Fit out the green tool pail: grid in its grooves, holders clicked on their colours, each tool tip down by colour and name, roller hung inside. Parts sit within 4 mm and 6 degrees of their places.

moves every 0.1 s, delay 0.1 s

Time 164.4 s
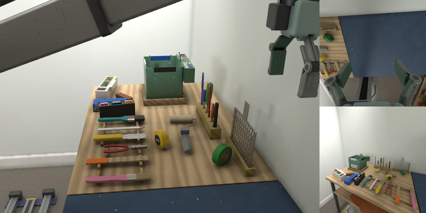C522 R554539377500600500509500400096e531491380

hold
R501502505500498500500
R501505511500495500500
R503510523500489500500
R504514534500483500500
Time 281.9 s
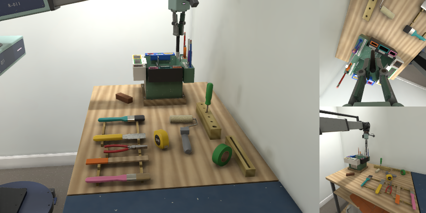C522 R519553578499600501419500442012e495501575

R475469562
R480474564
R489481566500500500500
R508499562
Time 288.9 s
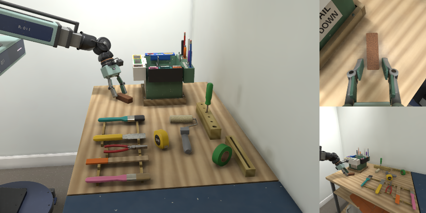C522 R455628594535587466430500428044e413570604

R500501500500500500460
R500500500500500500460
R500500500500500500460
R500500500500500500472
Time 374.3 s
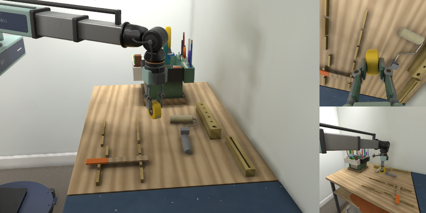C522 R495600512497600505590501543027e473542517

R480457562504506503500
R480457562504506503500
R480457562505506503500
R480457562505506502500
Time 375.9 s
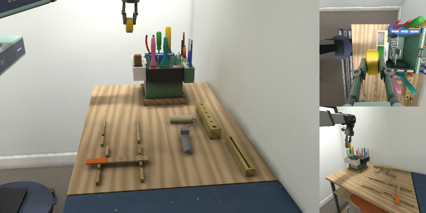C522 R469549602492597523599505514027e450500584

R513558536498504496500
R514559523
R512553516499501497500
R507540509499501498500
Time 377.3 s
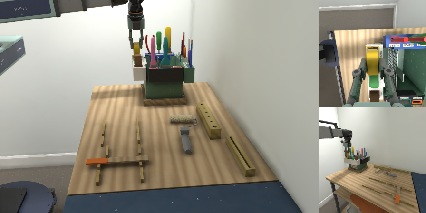C522 R475577613498598522599500511027e452523595

R500507500
R500507500
R500506500
R500506500
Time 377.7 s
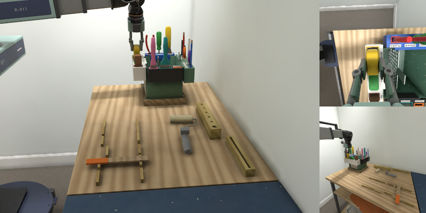C522 R475579613498598522599500511027e452525595

R500506500
R500507500
R500507500
R500507500
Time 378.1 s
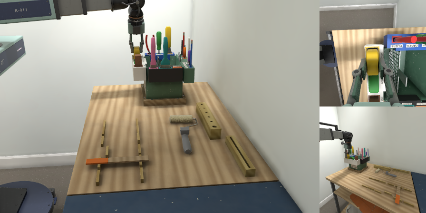C522 R475582613498598522599500511027e452528595

R500507500
R500506500
R500506500
R500506500
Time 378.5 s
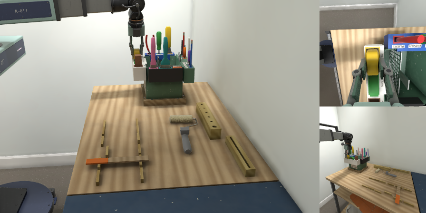C522 R475584613498598522599500511027e452530595

R500507500
R500506500
hold
hold
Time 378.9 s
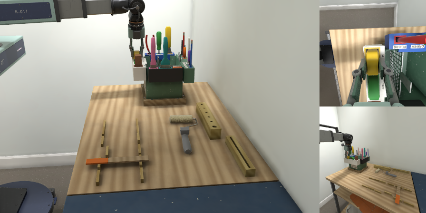C522 R475586613498598522599500511027e452531595

hold
R500501500500500500511
hold
hold
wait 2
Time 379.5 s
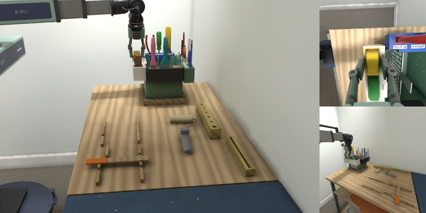C522 R475587613498598522599500511038e452532595

hold
R500496499
R500490498
R500481494
R500473489500502500500
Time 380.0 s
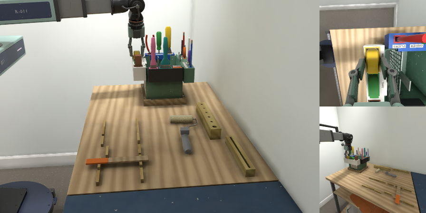C522 R475583613498598522599500511038e452529594

R499470478501506499500
R497472463502512498500
R494477449503517498500
R493479438503521497500
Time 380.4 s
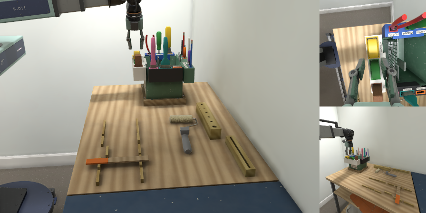C522 R474573601502597524600498499038e448521584

R492482433504523497500
R492487430504524497500
R492495429504524497500
R493503428503523497500
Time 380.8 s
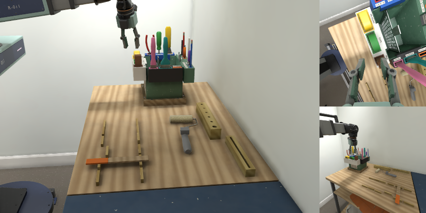C522 R471568580512596527596496474038e441518567

R492512429503522497500
R492521431503520497500
R492527433502519497500
R493530434502518498500
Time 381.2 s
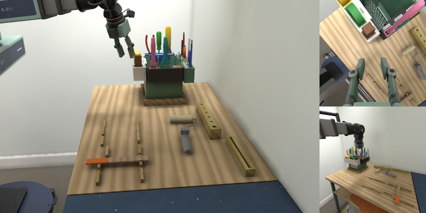C522 R468574551524594526584494446038e430524542

R493531434502518498503
R493531434502518498500
R492532434502518498500
R492531434502518498500
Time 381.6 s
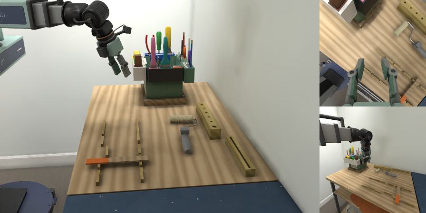C522 R465586528532592524570494429041e424533524

R493531434502518497500
R493531434502518497500
R493531434502519498500
R492531434502519498500
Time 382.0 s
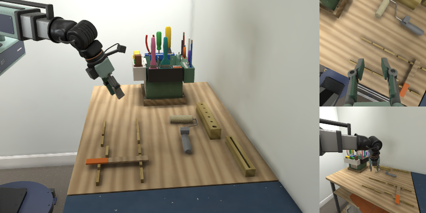C522 R463595507539590520555495416041e420541511

R492531434502518498500
R492531434503518498500
R493530434503518498500
R493530435502518498500
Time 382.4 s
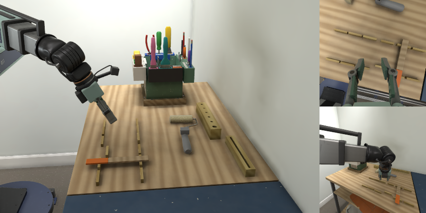C522 R460608480545588513532498405041e415554489

R493528440502517498500
R494525448502515498500
R496521461501511499500
R501518477
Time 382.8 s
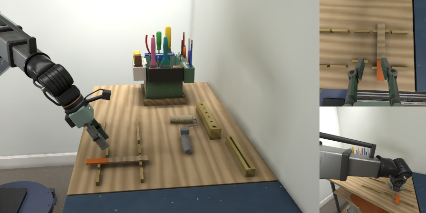C522 R458617461549587507513500401041e412562475

R504514489500503500500
hold
hold
hold
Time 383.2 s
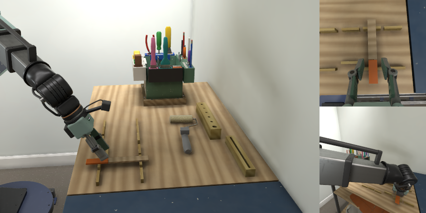C522 R459621458550587505511500401041e414566472

R503504501
R507510501
R511516502
R513519502
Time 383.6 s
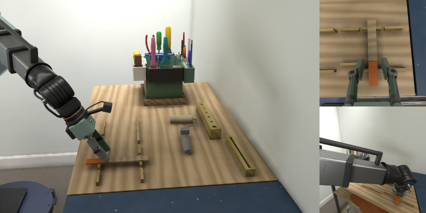C522 R460623458550587505511500401041e414567473

R511518502
R509515501
hold
R502504500500500500460
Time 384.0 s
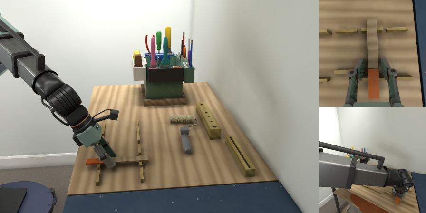C522 R464629459550587505511500401041e419573473

hold
R500500500
hold
R500499500
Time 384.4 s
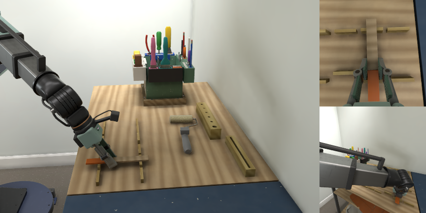C522 R464629459550587505511500401023e419573473

R500492500
R501484501500501500500
R505475507501502502500
R510470515504505505500
